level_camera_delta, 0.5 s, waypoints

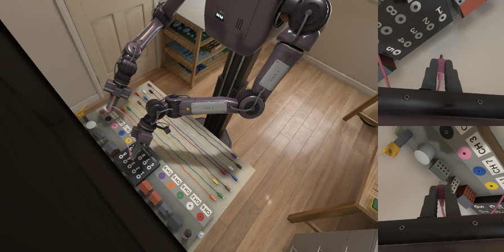R -304 694 533, -42 75 -52, 87 49 -1, 11. L -157 690 297, -40 69 -60, 29 -52 -80, 11. Base. Camera 1661, 8 84 54, 99 -10 0

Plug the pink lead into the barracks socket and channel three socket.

R495556487479518448490 L476540492550486529489 B500500500
